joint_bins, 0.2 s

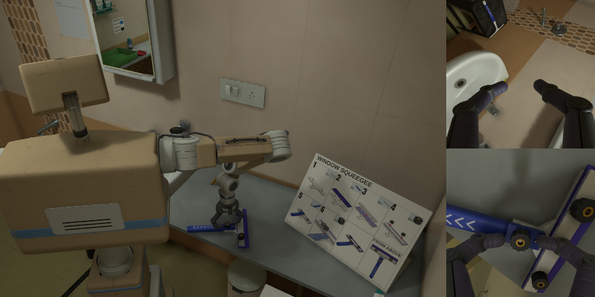R joints 69 81 -121 126 -45 -31 -158, 156 -416 20, 0 0 -100, 20 -98 0, 38, tips 0 -27 130, 0 27 130. L joints 19 46 -37 139 7 -85 -103, 452 286 271, 86 9 -51, 42 46 78, 35, tips 0 26 146, 0 -25 146. Torso joints 607. Base. Camera -799 -300 1076, 82 -9 -57, -11 -99 -1

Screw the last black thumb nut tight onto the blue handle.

128 128 128 128 129 128 127 77 128 128 128 128 128 128 128 128 128 128 128 128 128 71 128 128 128 128 128 128 128 128 128 128
